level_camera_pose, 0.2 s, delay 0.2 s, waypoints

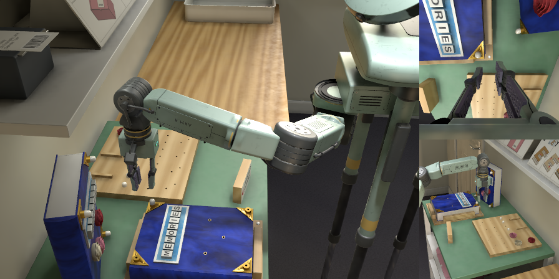R -172 736 849, 0 100 0, -99 0 14, 26. Base. Camera 867, 0 58 81, 100 1 0
R457684462500600500401500514026 B500500500

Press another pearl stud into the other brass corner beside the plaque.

R447684475500600500401500514026 B500501500
